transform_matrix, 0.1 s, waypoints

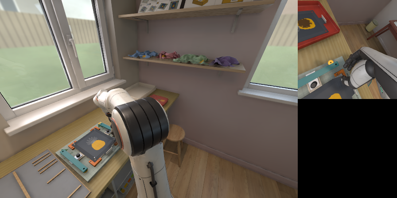R 539 -125 875, 23 28 -93, -61 -70 -36, 32, tips 21 40 177, 34 92 178, 9 93 178, -14 57 94, -31 55 85. Base. Camera 8 94 1452, 64 -59 -49, -68 -73 0
matrix: 0.757 -0.611 0.232 0.539 -0.654 -0.705 0.275 -0.125 -0.004 -0.360 -0.933 0.875; gripper: 0.032; thumb: 0.021 0.040 0.177; index: 0.034 0.092 0.178; middle: 0.009 0.093 0.178; ring: -0.014 0.057 0.094; little: -0.031 0.055 0.085
base: 0.000 0.000 0.000

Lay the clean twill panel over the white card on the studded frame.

matrix: 0.763 -0.604 0.228 0.538 -0.646 -0.711 0.278 -0.125 -0.006 -0.359 -0.933 0.862; gripper: 0.031; index: 0.033 0.093 0.179; little: -0.030 0.055 0.085
